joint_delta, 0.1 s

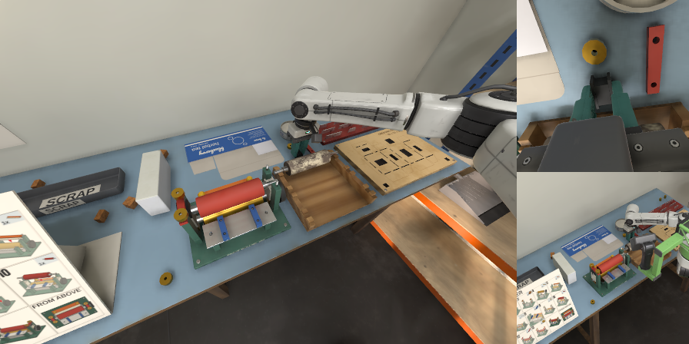R joints 56 83 -101 90 83 -79 37, 888 -182 26, 0 0 -100, -3 -100 0, 24. Torso joints 363. Base. Head -25 50. Camera 512 162 480, 58 -27 -76, -43 -91 0

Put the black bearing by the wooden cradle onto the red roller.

R502507507505506492501476 B500500500
